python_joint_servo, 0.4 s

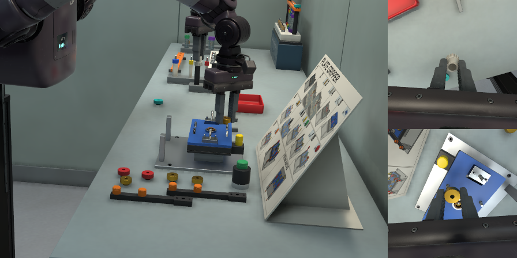R joints 123 9 -131 79 -60 38 -150, 563 -75 114, 0 0 -100, -78 -63 0, 23. L joints 147 53 -136 110 -82 30 116, 441 305 182, 0 0 -100, -35 -94 0, 17. Torso joints 679. Base. Camera 653 -1411 525, -12 94 -32, 99 14 6
right.servo_j([2.147, 0.152, -2.292, 1.383, -1.053, 0.665, -2.616])
right.gripper.move(0.023)
left.servo_j([2.560, 0.925, -2.378, 1.926, -1.438, 0.516, 2.017])
left.gripper.move(0.017)
torso.move(0.679)
base.move(0.000, 0.000, 0.000)

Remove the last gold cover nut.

right.servo_j([2.253, 0.395, -2.298, 1.663, -1.089, 0.577, -2.561])
right.gripper.move(0.000)
left.servo_j([2.560, 0.925, -2.378, 1.925, -1.438, 0.516, 2.017])
left.gripper.move(0.000)
